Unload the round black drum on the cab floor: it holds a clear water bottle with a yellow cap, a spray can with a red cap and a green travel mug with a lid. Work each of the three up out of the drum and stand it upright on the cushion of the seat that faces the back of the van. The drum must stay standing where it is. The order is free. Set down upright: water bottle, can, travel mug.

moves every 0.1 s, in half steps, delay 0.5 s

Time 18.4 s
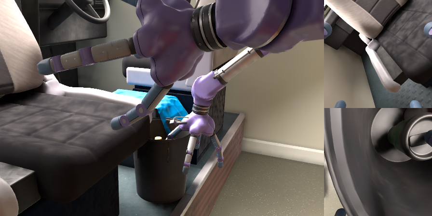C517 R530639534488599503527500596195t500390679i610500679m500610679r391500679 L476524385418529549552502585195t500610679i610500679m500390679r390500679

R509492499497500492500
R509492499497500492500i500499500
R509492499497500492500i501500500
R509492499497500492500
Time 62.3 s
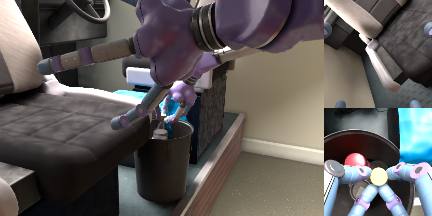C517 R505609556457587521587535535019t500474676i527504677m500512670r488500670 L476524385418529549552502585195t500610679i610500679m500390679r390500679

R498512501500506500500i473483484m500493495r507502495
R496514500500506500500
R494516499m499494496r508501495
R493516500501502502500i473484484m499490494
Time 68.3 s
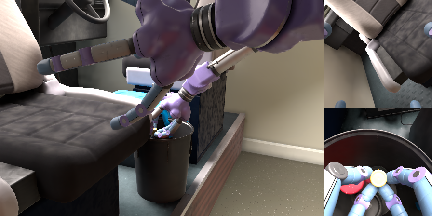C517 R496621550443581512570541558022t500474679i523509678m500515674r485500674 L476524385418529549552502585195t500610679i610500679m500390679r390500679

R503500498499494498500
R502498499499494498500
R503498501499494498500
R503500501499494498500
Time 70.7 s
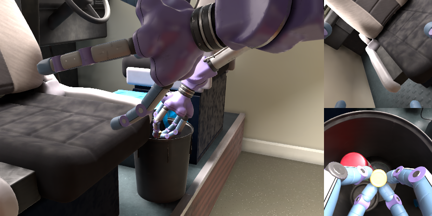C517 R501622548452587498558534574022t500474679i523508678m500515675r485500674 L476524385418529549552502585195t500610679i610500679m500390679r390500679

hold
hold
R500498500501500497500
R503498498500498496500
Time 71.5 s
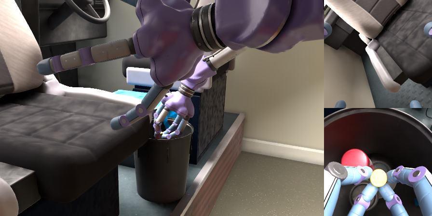C517 R502623547454589496556533576022t500474679i523508678m500515675r485499674 L476525385418529549552502585195t500610679i610500679m500390679r390500679

R503498498500498496500m501496497r502499499
R503500498500500496500
R502500496500500496500
R504500495501498494500
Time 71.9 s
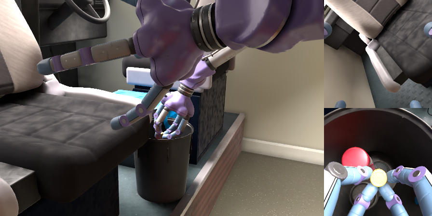C517 R503623546457590496557531576022t500474679i523508678m500515675r486499674 L476524385418529549552502585195t500610679i610500679m500390679r390500679

R502498496501498494500
R502498496500500496500
R502498499500500496500
R503500498500500496500
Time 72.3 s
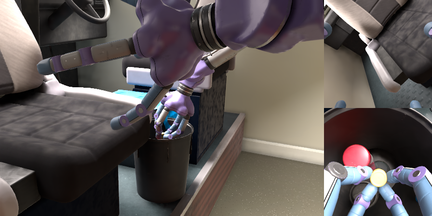C517 R503623546460592495557529577022t500474679i523508678m500515674r486499674 L476524385418529549552502585195t500610679i610500679m500390679r390500679

R503500498500500496500
R505500497500500496500i488486495m501497499r501500500
R502498496500500496500
R502498496501500494500
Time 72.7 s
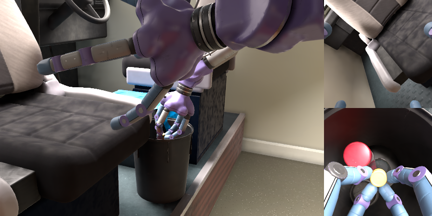C517 R504623545463593496558526577022t500474679i523508678m500515674r486499674 L476524385418529549552502585195t500610679i610500679m500390679r390500679

R502498496
R503500498500500496500
Ri487487493m500497498r503501498
hold
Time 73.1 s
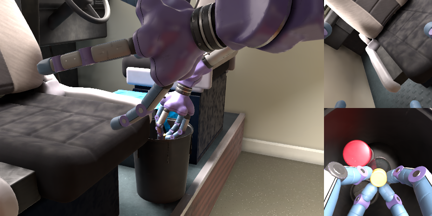C517 R505623544466594496558524577022t500474679i524508678m500515674r485499674 L476524385418529549552502585195t500610679i610500679m500390679r390500679

hold
hold
hold
R496498500499500503500i487488494m500498499r501499499
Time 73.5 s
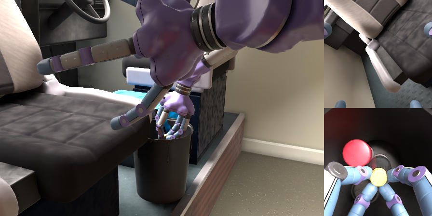C517 R506623544470595497559522577022t500474679i524507679m501515674r486499674 L476524385418529549552502585195t500610679i610500679m500390679r390500679

R492496503500502507500
R491494504499504510500
R491494504499504510500
R487494506499502510500
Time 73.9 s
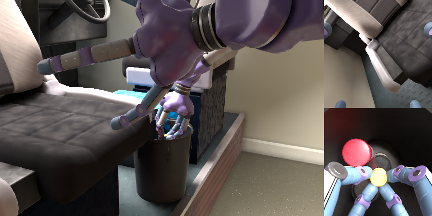C517 R506623544470595496559522577021t500474679i524507678m501515674r487500673 L476525385418529549552502585195t500610679i610500679m500390679r390500679

R489494505499502510500
R491496504499504510500
R492496503499506510500t500514493i486488493r500499501
R492496503498506508500
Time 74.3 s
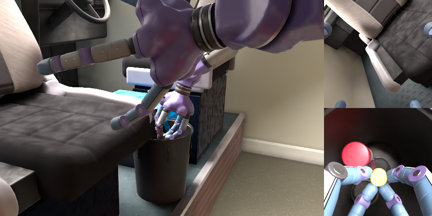C517 R505623544467594497560524577021t500474679i525507679m501515674r487499673 L476524385418529549552502585195t500610679i610500679m500390679r390500679

R492496503498504508500
R489494502499504510500
R491496501499504510500
R491496501499504510500
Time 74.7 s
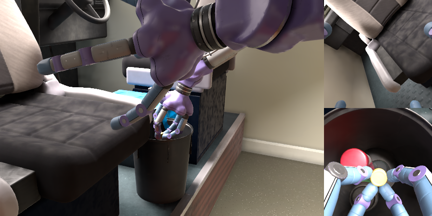C517 R502622545460592497560528575021t500474679i525507679m501514674r487499672 L476524385418529549552502585195t500610679i610500679m500390679r390500679

R489496502499506510500
R491496501498506508500i486489493m499499499r500499500
R488494500501504509500
R486494500501504509500
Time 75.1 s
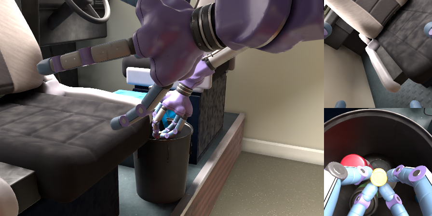C517 R500621546455589498561532573021t500474679i525507679m501514674r487499673 L476525385418529549552502585195t500610679i610500679m500390679r390500679

R486494497501504509500
R484492498499504510500
R483492496499502510500
R482492495500502512500
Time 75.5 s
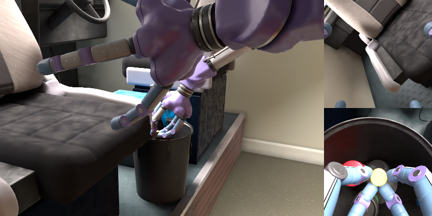C517 R498621546450586500561536570021t500474679i525507679m501515674r487499673 L476524385418529549552502585195t500610679i610500679m500390679r390500679

R481492493502500511500m500500501r499499501
R485492488500498507500
R487492484500494507500
R494496483500492504500
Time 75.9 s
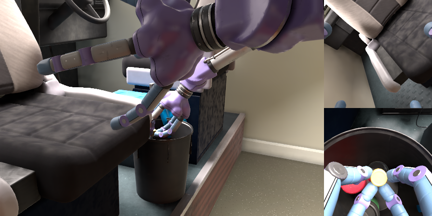C517 R495619546445583501561539569021t500474679i525507679m500515674r487498673 L476525385418529549552502585195t500610679i610500679m500390679r390500679

R497498485499492503500
R500498488499492503500
R503500491498494501500
R505500492498494501500
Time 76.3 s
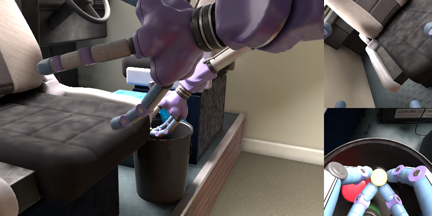C517 R491618544440580502559543569022t500474679i525507679m500515674r487498673 L476524385418529549552502585195t500610679i610500679m500390679r390500679

R503500493500494500500
R506500494500494500500t501513493i485490493m501498499
R504498495500494500500
R504500495498494501500
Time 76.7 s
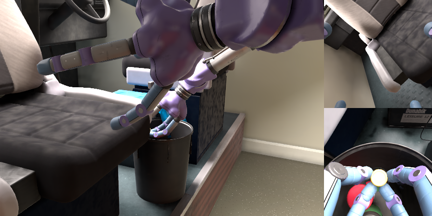C517 R490617541438578499554544572022t500474679i525507679m500516675r486498674 L476525385418529549552502585195t500610679i610500679m500390679r390500679

R503500493498494501500
R506500494500494500500
R506500494500494500500
R507500496500494500500
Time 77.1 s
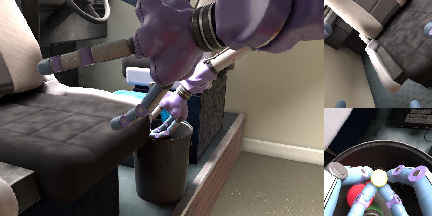C517 R491618539438579496551544574022t500474679i525507679m500516675r486498674 L476524385418529549552502585195t500610679i610500679m500390679r390500679

R507502496499494498500
R508502495499494498500
R507500496
R505500497500498500500
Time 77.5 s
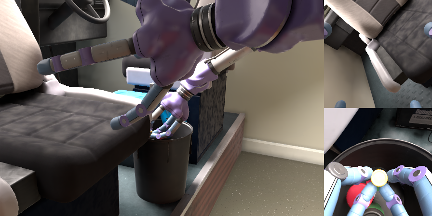C517 R492618538439579493548544576022t500475679i525508679m500516675r486498674 L476524385418529549552502585195t500610679i610500679m500390679r390500679

hold
hold
R500498500500500500500
hold
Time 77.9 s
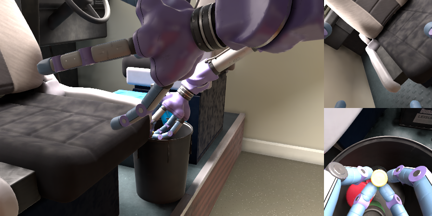C517 R493618537440579490545543578022t500475679i525508679m500516675r486498674 L476525385418529549552502585195t500610679i610500679m500390679r390500679

hold
R504498495
R507494493500500500500r501500499
R507484503501500497500
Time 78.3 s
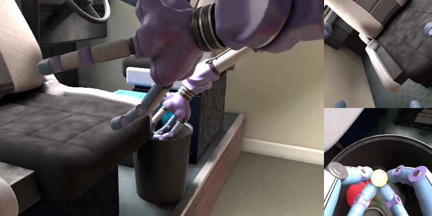C517 R494619537440579490544543579022t500475679i525508679m500516675r485498674 L476525385418529549552502585195t500610679i610500679m500390679r390500679

R504472517501500494500
R500462526501500494500
R502460525500500496500
R502452522500500496500
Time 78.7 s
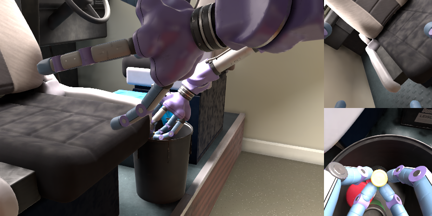C517 R494618536440580490544543579022t500475679i525508679m500516675r485498674 L476524385418529549552502585195t500610679i610500679m500390679r390500679

R506442520500498496500
R507432515501498497500
R509430513501496497500t501512494m501497498
R510428512
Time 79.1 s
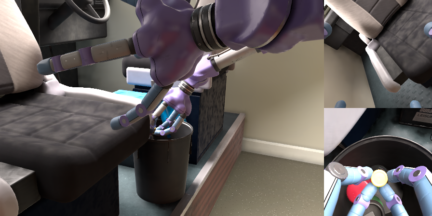C517 R495614539443582491546541579022t500475679i525508678m500516675r485499674 L476524385418529549552502585195t500610679i610500679m500390679r390500679

R509426511499496498500
R510424508499496498500
R506420506499496498500
R507416503500496500500
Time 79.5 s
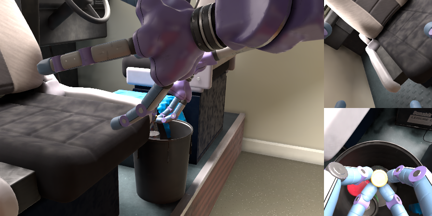C517 R497602543445583491546539580022t500475679i525508678m500516675r485498674 L476524385418529549552502585195t500610679i610500679m500390679r390500679

R504414500500494500500
R504412495498492501500
R502408492498492501500
R502408489498492501500
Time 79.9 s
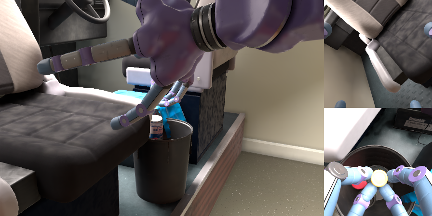C517 R499587545447584490545538581022t500475679i524508678m500516675r485498674 L476524385418529549552502585195t500610679i610500679m500390679r390500679

R500408488498490501500
R496408486497490502500
R492408481498488504500
R489410476498488504500
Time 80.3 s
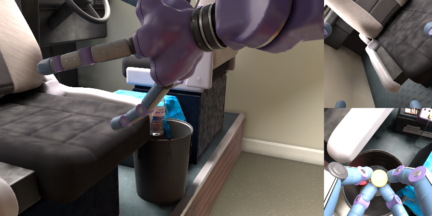C517 R500569545447584488542538583022t500475679i524508678m500516675r485498674 L476525385418529549552502585195t500610679i610500679m500390679r390500679

R489412472498486501500
R488412470498486501500
R483414466497484502500
R477424458497482502500
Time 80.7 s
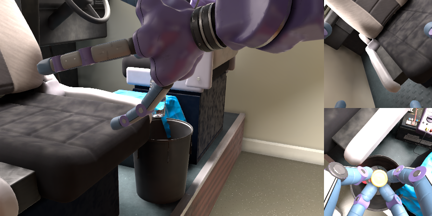C517 R501551542447584484536539585022t500475679i524508678m500516675r485498674 L476524385418529549552502585195t500610679i610500679m500390679r390500679

R472434446497478502500
R465450435498474504500
R459466426498474504500
R457480423497474502500
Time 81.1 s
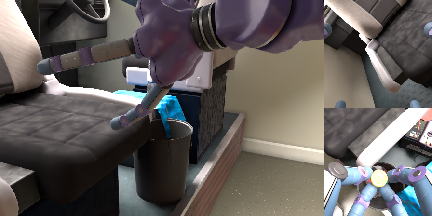C517 R499532537448583480528539588021t500475679i524508678m500516675r485498674 L476525385418529549552502585195t500610679i610500679m500390679r390500679

R456488421498474501500
R456492421498472501500
R458494420497472502500
R459496422498474504500
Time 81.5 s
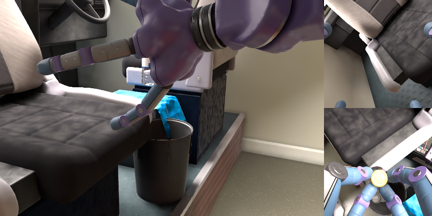C517 R494519526450581471514541590021t500475679i524508678m500516675r485498674 L476524385418529549552502585195t500610679i610500679m500390679r390500679

R460498423499476503500
R459500426498478501500t501512494i485490493r501500500
R460502428498478501500
R463504428498478501500
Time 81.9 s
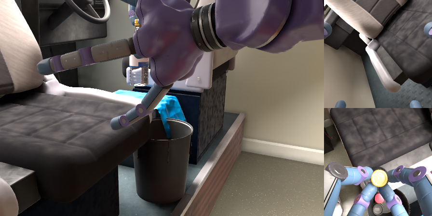C517 R485516509456581461496542591021t500475679i524508678m500516675r485498674 L476525385418529549552502585195t500610679i610500679m500390679r390500679

R465504427499478503500
R463504429498478504500
R463506428498478501500
R463508431498480501500
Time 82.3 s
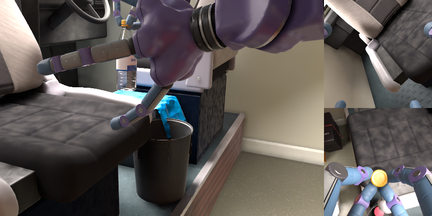C517 R476516492463580452479543588021t500475679i524508678m500516675r485499674 L476525385418529549552502585195t500610679i610500679m500390679r390500679

R466510436498482501500
R474514448498486501500
R478516459498490501500
R484518472499492503500
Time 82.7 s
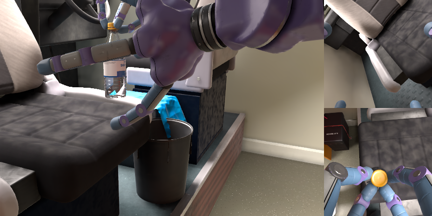C517 R469517477471579446464543583021t500475679i524508678m500516675r485499674 L476525385418529549552502585195t500610679i610500679m500390679r390500679

R488516482499494503500
R493508490
R498500497500500500500
R500498500
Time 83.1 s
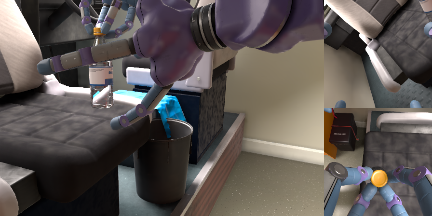C517 R462520463479579442453544577021t500475679i524508678m500516675r485499674 L476525385418529549552502585195t500610679i610500679m500390679r390500679

hold
hold
R500498500501500502500
R499500503504500502500i485490492m502497498r502501499
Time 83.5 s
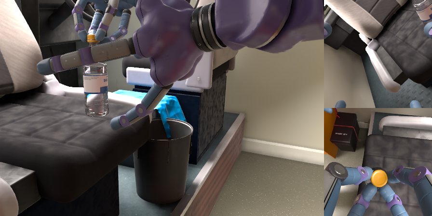C517 R459524458481578441449544574021t500475679i524508678m500516675r485499674 L476525385418529549552502585195t500610679i610500679m500390679r390500679

R499502503507500503500
R499504503508500502500
R501506502508500502500
R499508503506500501500
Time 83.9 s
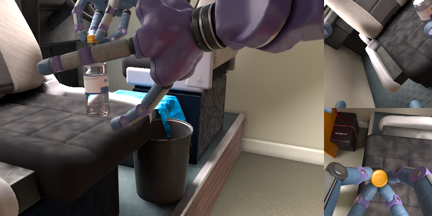C517 R459524458481579441449543574021t500475679i524508678m500516675r485499674 L476524385418529549552502585195t500610679i610500679m500390679r390500679

R499510503
R498508501501500502500
R500508500
R502510499
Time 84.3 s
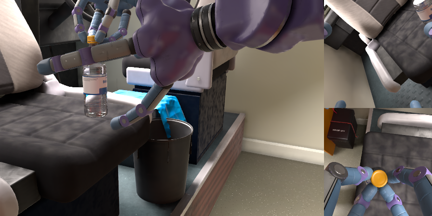C517 R459524459480581445449539576021t500475679i524508678m500516674r485499674 L476525385418529549552502585195t500610679i610500679m500390679r390500679

R501510502
R501510502
R501510502
R500498500
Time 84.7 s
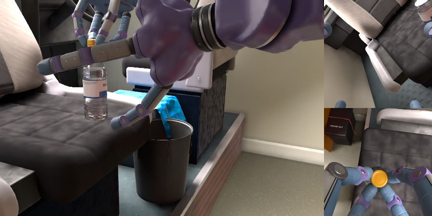C517 R459526459479582447448537577022t500475679i524508678m500516674r485499674 L476525385418529549552502585195t500610679i610500679m500390679r390500679

hold
hold
Ri485490493m502497499r502499499
hold
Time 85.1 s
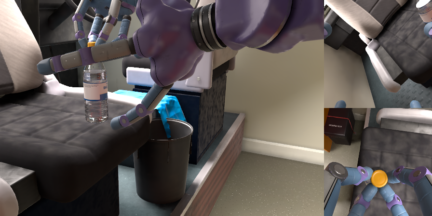C517 R459528459479582447448537577021t500475679i524508678m500516674r486499674 L476524385418529549552502585195t500610679i610500679m500390679r390500679

hold
R501500502t500508496i489496495m501498499
Rt500502499i497498499m500499500r501500500
R502500506t500499500i501500500m500501500r499500500
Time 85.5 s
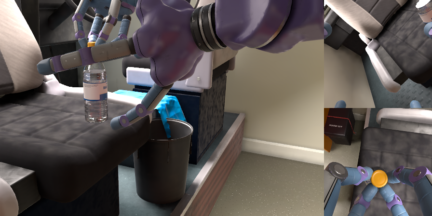C517 R459528459479582447448537577021t500475679i524508678m500516674r486499674 L476524385418529549552502585195t500610679i610500679m500390679r390500679

R503498508t500497500i503499500m500504500r496500500
R503498508t500495499i505498499m500507500r492500500
R503496505t500482499i519495499m500522502r477500503
Rt500474499i530493500m500533503r466501504
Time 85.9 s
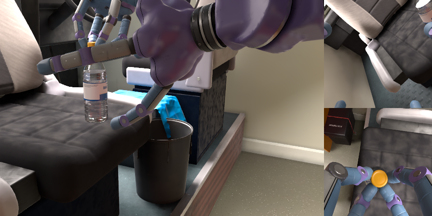C517 R459528459479582447448537577022t500475679i524509678m500516675r486499674 L476524385418529549552502585195t500610679i610500679m500390679r390500679

Rt500469500i536494501m500539503r461501504
Rt500476500i527496501m500532502r468501502
Rr480500501
hold
